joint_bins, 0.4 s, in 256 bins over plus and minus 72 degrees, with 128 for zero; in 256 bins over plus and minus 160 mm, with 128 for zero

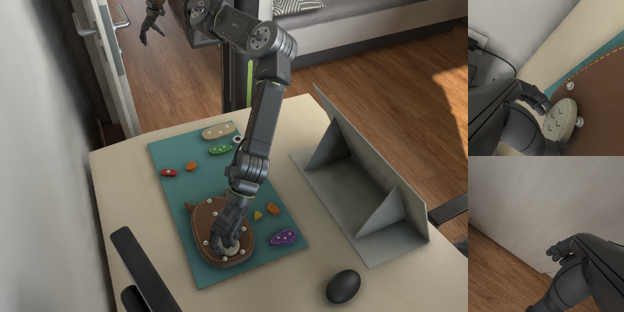R joints 82 128 -132 131 51 -31 18, 160 -427 689, -28 2 -96, 96 -1 -28, 81, tips 13 -10 103, 18 89 104, 3 90 105, -11 90 102, -24 88 86. L joints 43 111 -92 71 -31 17 125, 229 780 801, -9 23 -97, -93 -37 0, 45, tips 13 -10 105, 20 -68 106, 5 -67 106, -9 -34 56, -18 -33 50. Torso joints 612. Base. Camera 371 1176 1571, -25 -63 -74, -93 36 0

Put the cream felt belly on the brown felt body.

128 128 128 128 128 128 128 255 128 128 128 128 128 128 128 128 128 128 128 128 128 128 128 129 127 127 127 129 128 127 91 128 126 127 128 132 128 128 132 127 128 128 126 128 129 126 128 128 128 128
